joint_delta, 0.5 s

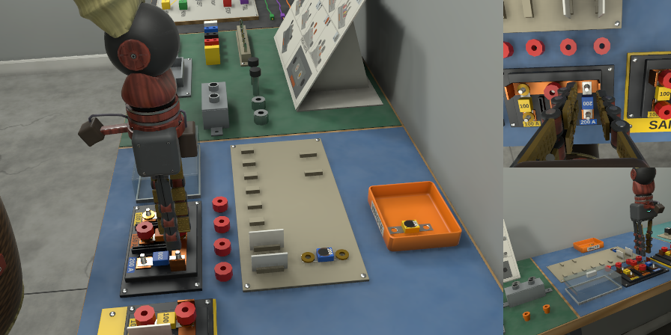R joints -5 7 43 103 0 27 -9, 481 38 79, 0 0 -100, 23 -97 0, 25. Torso joints 302. Camera 696 -511 583, -15 81 -57, 99 15 -4

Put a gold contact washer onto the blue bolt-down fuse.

R488635442334501588488500
